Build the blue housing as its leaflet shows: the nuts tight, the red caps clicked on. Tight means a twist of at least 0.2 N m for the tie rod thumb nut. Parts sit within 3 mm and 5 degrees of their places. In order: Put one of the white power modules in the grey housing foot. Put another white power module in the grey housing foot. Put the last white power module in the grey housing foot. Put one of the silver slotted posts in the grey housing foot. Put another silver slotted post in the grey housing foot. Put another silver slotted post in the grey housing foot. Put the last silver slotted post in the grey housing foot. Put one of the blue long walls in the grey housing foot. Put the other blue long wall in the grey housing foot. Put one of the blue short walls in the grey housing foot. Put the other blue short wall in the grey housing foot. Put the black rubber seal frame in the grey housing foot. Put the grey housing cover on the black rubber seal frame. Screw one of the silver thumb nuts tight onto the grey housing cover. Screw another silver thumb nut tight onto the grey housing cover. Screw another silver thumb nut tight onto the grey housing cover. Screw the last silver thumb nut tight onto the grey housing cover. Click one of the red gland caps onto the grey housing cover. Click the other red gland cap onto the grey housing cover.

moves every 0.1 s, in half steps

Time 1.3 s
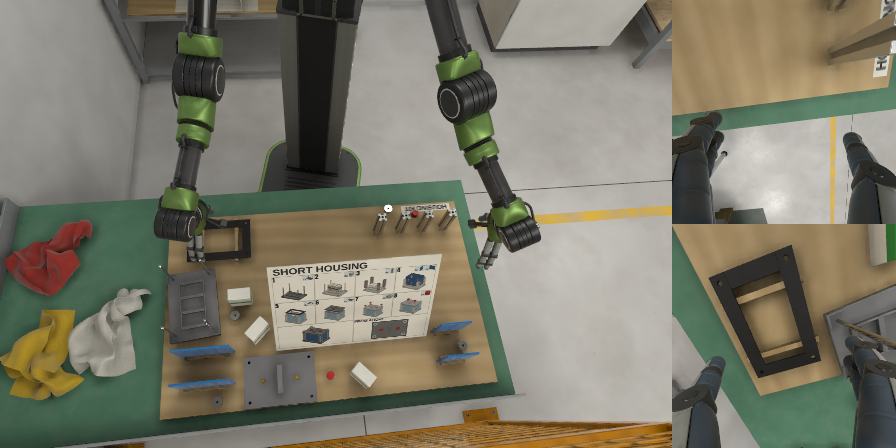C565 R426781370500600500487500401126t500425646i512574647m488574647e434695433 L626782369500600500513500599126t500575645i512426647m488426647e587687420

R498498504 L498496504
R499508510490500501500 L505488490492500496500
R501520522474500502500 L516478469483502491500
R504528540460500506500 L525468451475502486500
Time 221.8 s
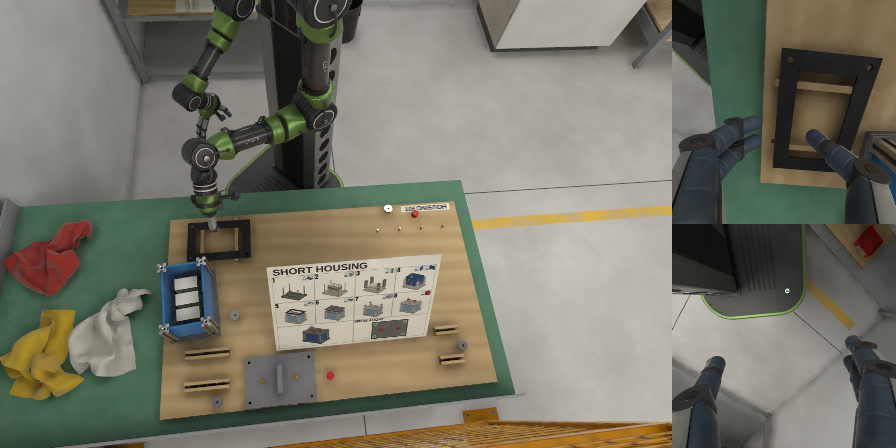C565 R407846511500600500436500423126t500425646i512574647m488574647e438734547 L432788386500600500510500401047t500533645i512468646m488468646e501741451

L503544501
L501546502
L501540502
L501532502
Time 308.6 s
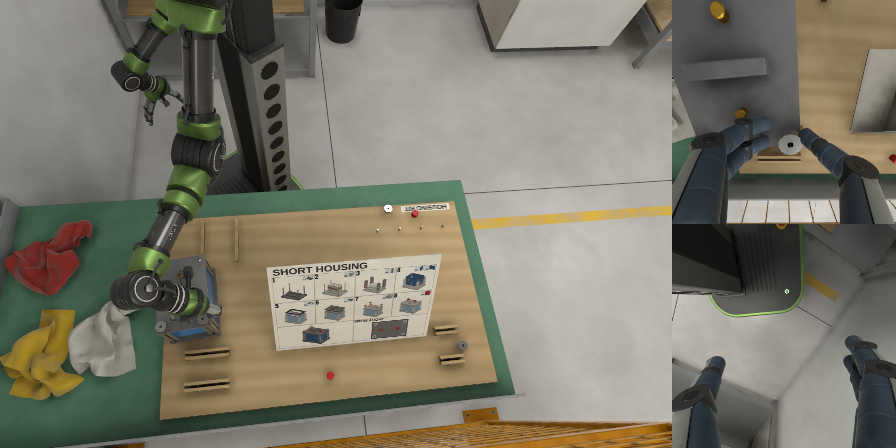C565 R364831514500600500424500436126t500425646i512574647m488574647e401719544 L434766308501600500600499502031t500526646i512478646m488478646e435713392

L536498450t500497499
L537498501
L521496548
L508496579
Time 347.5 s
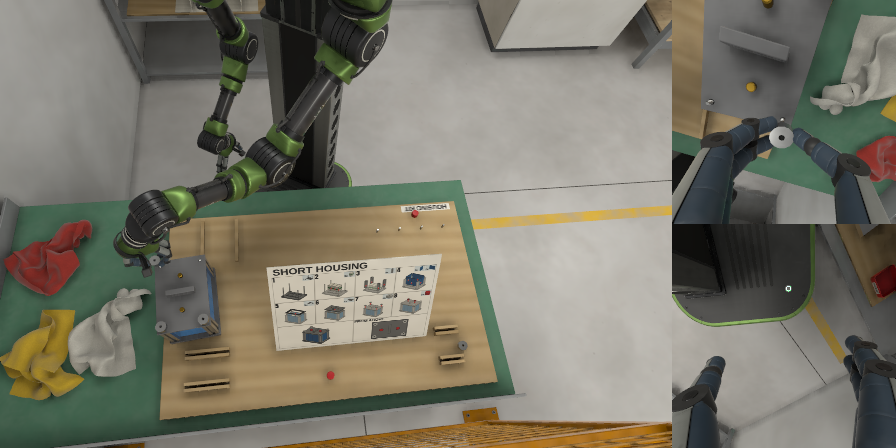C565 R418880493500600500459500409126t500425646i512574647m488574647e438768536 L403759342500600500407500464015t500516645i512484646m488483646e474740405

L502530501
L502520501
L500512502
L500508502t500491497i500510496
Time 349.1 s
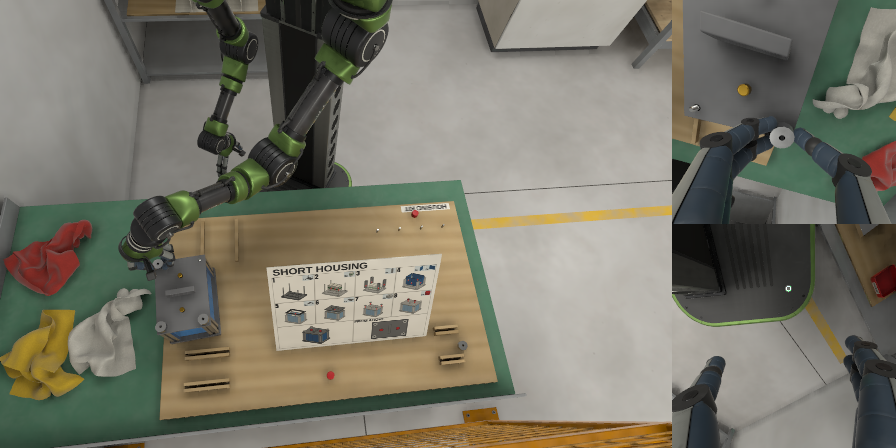C565 R418880493500600500459500409126t500425646i512574647m488574647e438768536 L403765342500600500407500464018t500518646i512484647m488482646e475742407

L497498470t500504500i500497500m500497500
L511498452t500504500i500498500m500498500
L529500468498500500500i500499499m500501499
L538500505m500505498
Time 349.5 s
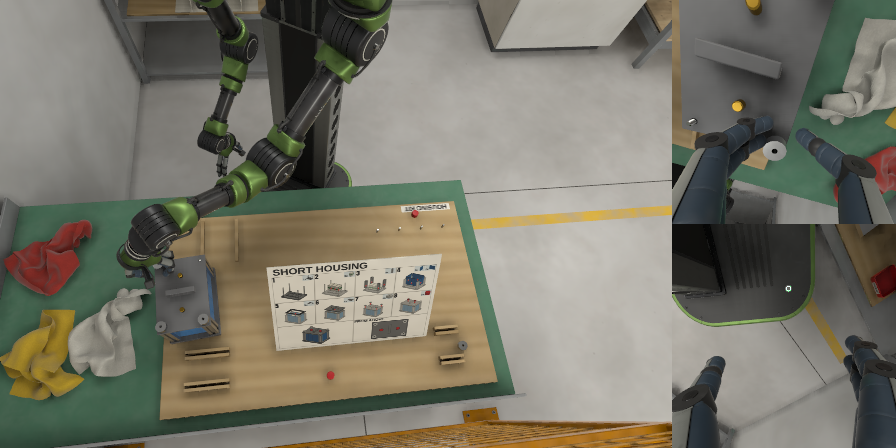C565 R418880493500600500459500409126t500425646i512574647m488574647e438768536 L404765337500600500407500464027t500522646i512480647m488475647e475739403

L521498555t500501500
L494496579t500501500i500499500m500502500
L461496569t500501500i500499501
L448500541m500500501
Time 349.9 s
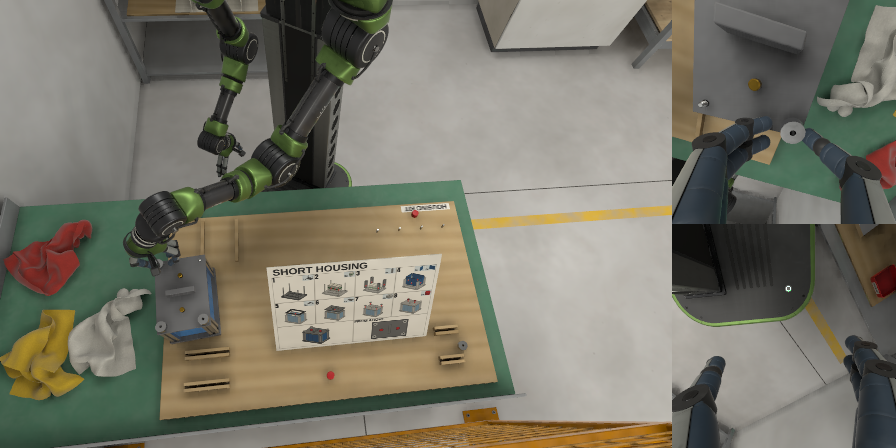C565 R418880493500600500459500409126t500425646i512574647m488574647e438768536 L404765346500600500407500464031t500526646i512479646m488478646e476745409

L467498489t500497499i500499500
L497500451
L522500429
L533500424
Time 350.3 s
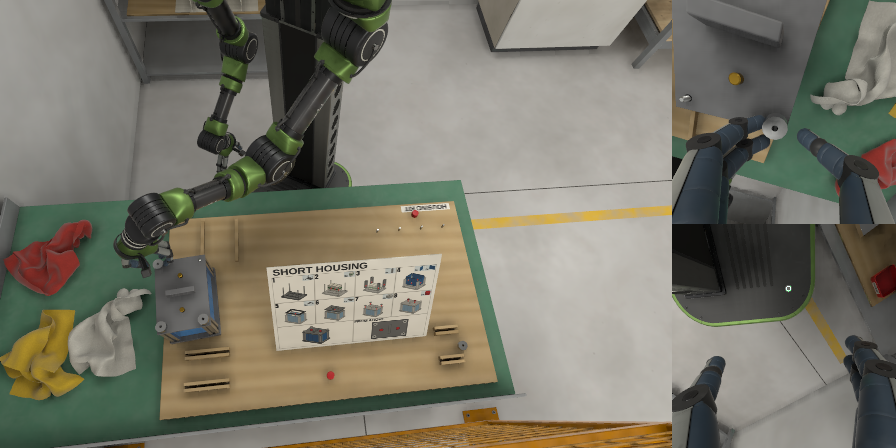C565 R418880493500600500459500409126t500425646i512574647m488574647e438768536 L401766342501600500407500464031t500523645i512472647m488477647e473741406

L540498460t500501500i500507499
L540498505i500502500m500506499
L519498555
L492498580m500501500
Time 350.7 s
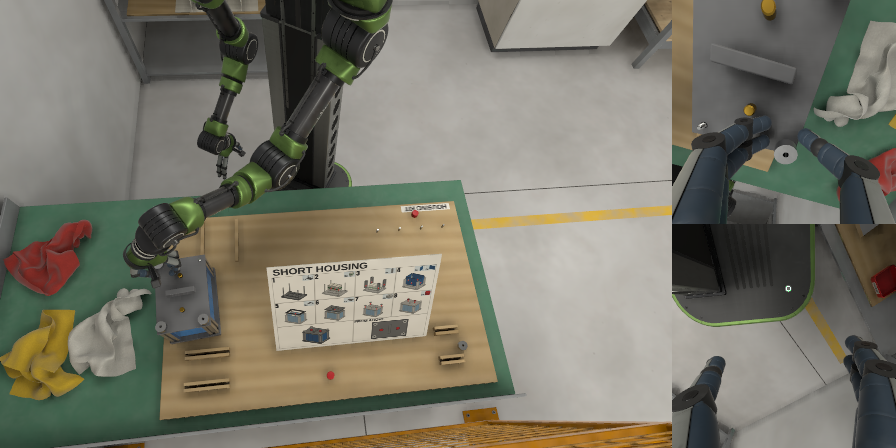C565 R418880493500600500459500409126t500425646i512574647m488574647e438768536 L407766340500600500407500464029t500524645i512478646m488477647e477743406

L461498569
L448500539t500496499
L469498489
L499498451
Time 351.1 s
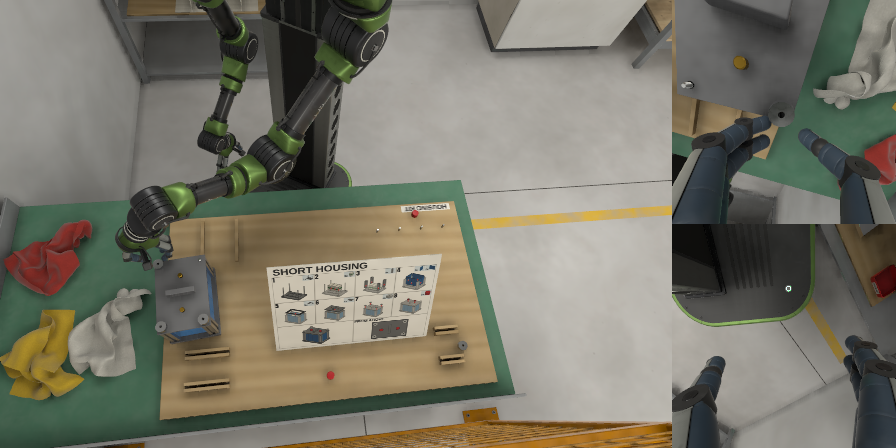C565 R418880493500600500459500409126t500425646i512574647m488574647e438768536 L400766347500600499407500464029t500524645i512478647m488478647e473743409

L524498428
L531500425
L538498460i500506499
L540498505
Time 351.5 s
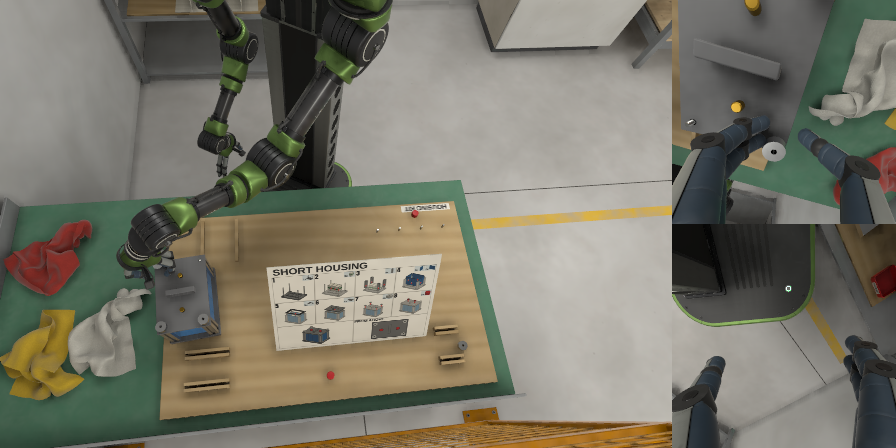C565 R418880493500600500459500409126t500425646i512574647m488574647e438768536 L404766336500600500407500464031t500524645i512477647m488474647e475739403

L522498556i500501500m500504499
L493498582m500501500
L461498569i500499500
L448500539
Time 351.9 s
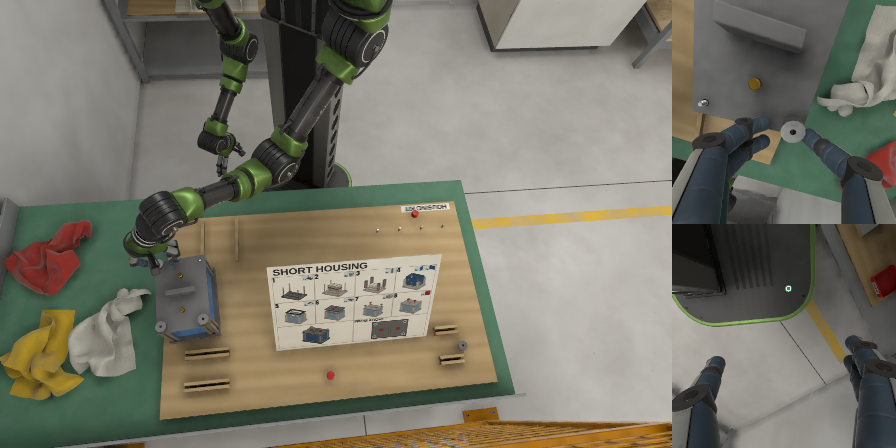C565 R418880493500600500459500409126t500425646i512574647m488574647e438768536 L404766346500600500407500464031t500526646i512478647m488477647e476745409

L469498489t500497500
L497500451t500499500
L522500429
L532500427i500505499
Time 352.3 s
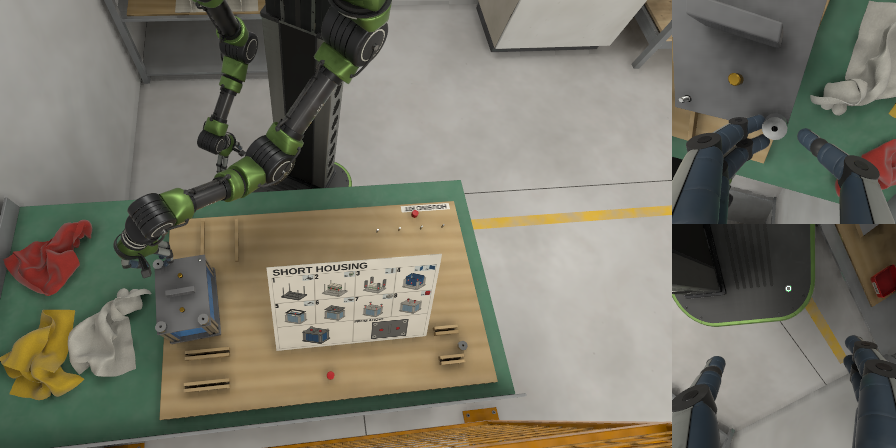C565 R418880493500600500459500409126t500425646i512574647m488574647e438768536 L401766342501600500407500464032t500524645i512472648m488477647e473741406

L540498460i500507499
L542498504i500503499m500506498
L521498555i500501500m500504499
L493498582
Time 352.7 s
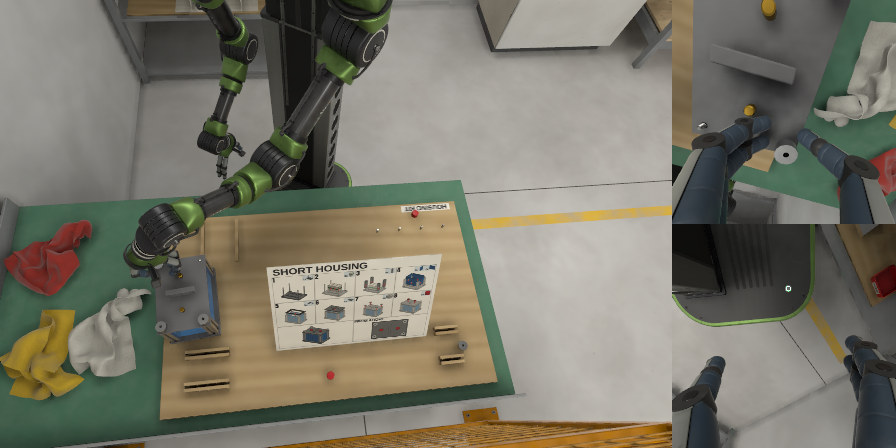C565 R418880493500600500459500409126t500425646i512574647m488574647e438768536 L407766339500600500407500464029t500523645i512478646m488477647e477743406

L461498569i500499500
L448500539
L467498489
L497498451m500499500
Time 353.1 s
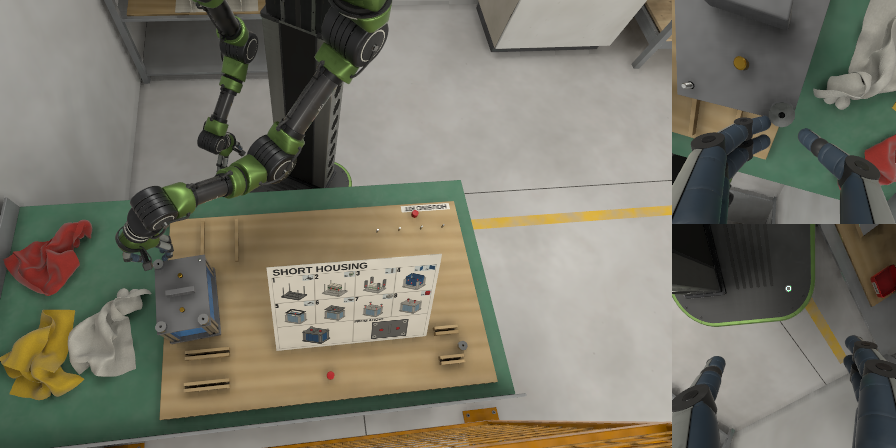C565 R418880493500600500459500409126t500425646i512574647m488574647e438768536 L400766347500600499407500464029t500524645i512477646m488478647e473743409

L522500429
L533500424i500505499
L540498462i500507499
L541498507i500502500m500507499
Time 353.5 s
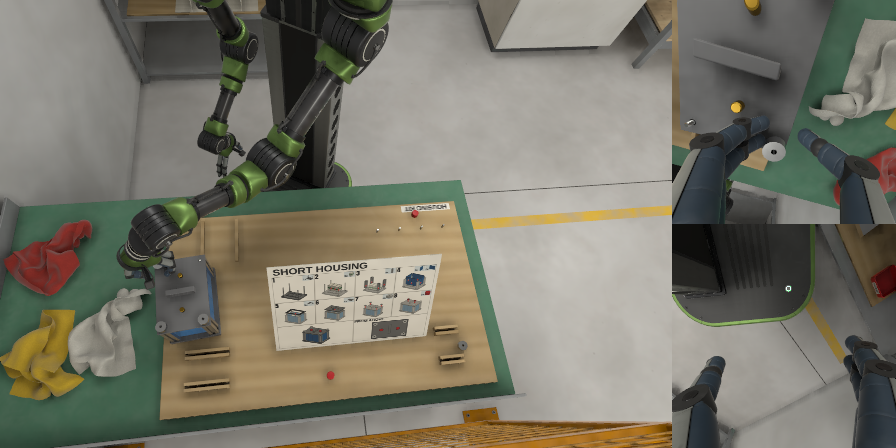C565 R418880493500600500459500409126t500425646i512574647m488574647e438768536 L403766337500600500407500464032t500524645i512476646m488472647e475739403

L520498557m500504499
L492498580
L461498567
L447500544
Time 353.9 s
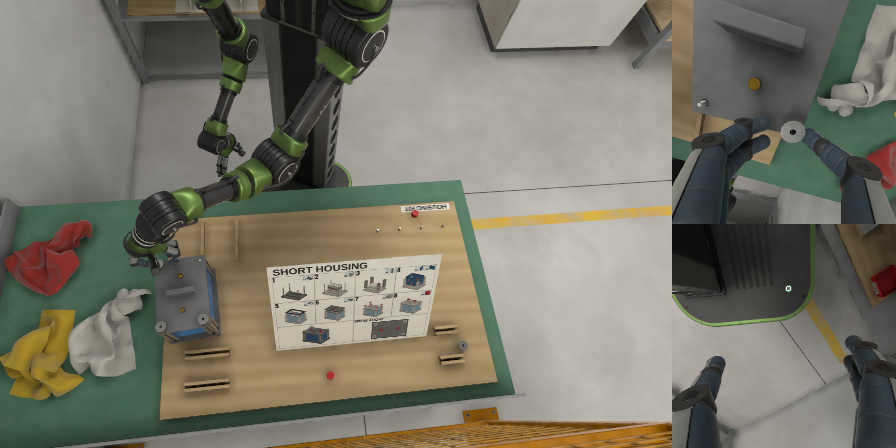C565 R418880493500600500459500409126t500425646i512574647m488574647e438768536 L404766346500600500407500464031t500526646i512478647m488478646e476745409

L457498517m500499500
hold
hold
L502498500
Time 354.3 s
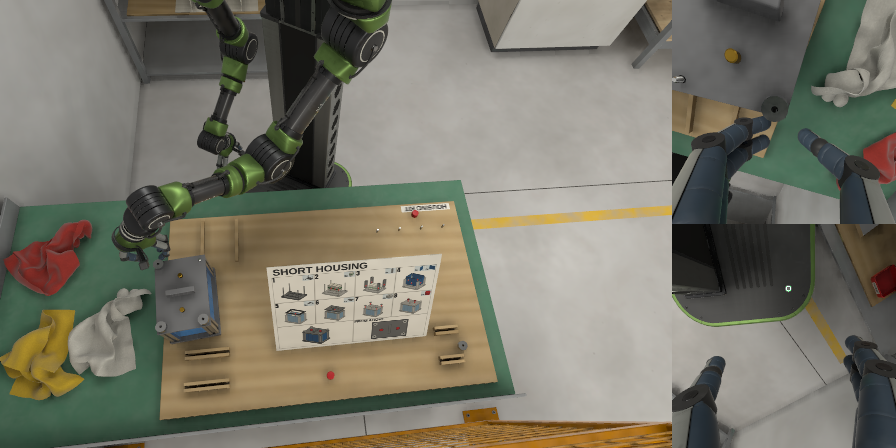C565 R418880493500600500459500409126t500425646i512574647m488574647e438768536 L398766348500600500407500464029t500524645i512478647m488477646e473743410

hold
L503498497
L512498474
L523498449
